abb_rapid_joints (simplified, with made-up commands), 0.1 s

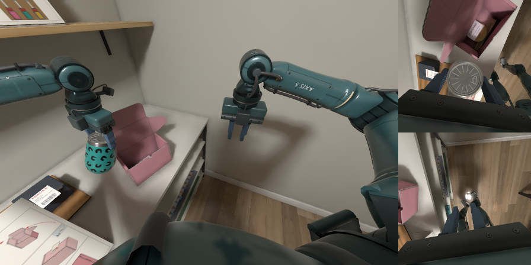R joints 88 56 -72 120 -83 104 -88, 385 -222 1130, 1 1 -100, -48 -88 -1, 27. L joints 106 38 -101 96 94 -94 18, 492 200 1122, 6 17 -98, -62 -77 -17, 74. Torso joints 488. Base. Head -15 41. Camera 110 -22 1423, 72 -20 -66, -27 -96 0
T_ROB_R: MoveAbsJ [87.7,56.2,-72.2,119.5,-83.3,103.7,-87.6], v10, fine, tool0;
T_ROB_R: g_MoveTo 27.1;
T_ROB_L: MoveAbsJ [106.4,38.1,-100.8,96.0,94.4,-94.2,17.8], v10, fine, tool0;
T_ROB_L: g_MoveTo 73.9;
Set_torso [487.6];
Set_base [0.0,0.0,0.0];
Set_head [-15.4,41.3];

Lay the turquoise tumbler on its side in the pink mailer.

T_ROB_R: MoveAbsJ [87.6,56.3,-72.2,119.6,-83.3,103.6,-87.6], v10, fine, tool0;
T_ROB_L: MoveAbsJ [103.6,27.6,-100.7,84.2,94.6,-93.8,7.8], v500, fine, tool0;
T_ROB_L: g_MoveTo 49.7;
Set_base [0.0,-0.2,0.0];
